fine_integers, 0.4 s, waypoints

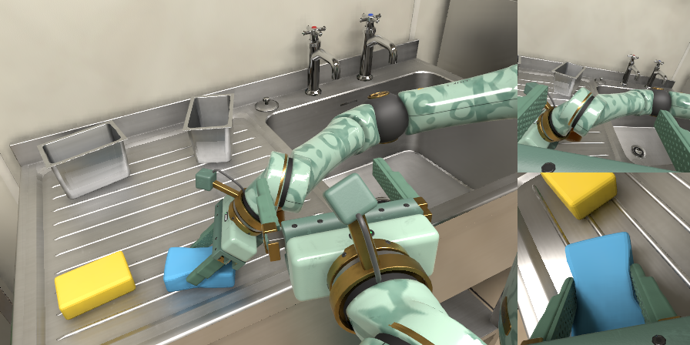R 626 97 308, 65 28 -71, 39 -92 -1, 52. L 416 140 549, 48 -88 -7, -88 -48 4, 110. Camera 351 449 801, 32 -73 -60, -94 -35 -7
62560,9724,30820,-27100,-5497,-11169,5229,41611,14023,54930,16406,-9330,14973,11000

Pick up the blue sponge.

62600,9692,32986,-27147,-5517,-11090,5044,41609,13980,54957,16402,-9334,14975,11000
